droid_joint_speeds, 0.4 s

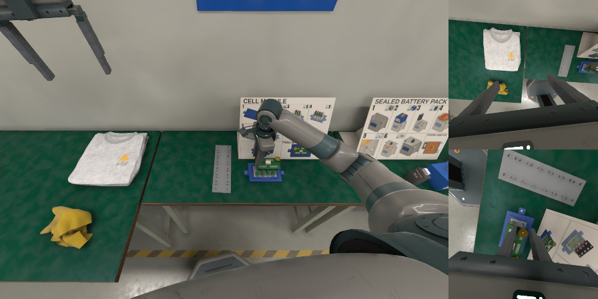R joints 37 39 -44 113 55 -109 146, 524 -254 901, 0 0 -100, 100 -7 0, 34. L joints 120 38 -102 86 112 -98 47, 637 259 1300, 0 0 -100, 0 -100 0, 128. Torso joints 817. Base. Camera 129 -16 1535, 59 -13 -79, -22 -98 0

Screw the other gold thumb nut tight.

[0.23, 0.15, -0.36, 0.01, 0.15, 0.23, -1.96, 0.73, 0.00, 0.00, 0.00, 0.00, 0.00, 0.00, 0.00, 0.00, 0.000, 0.000, 0.000, 0.000]
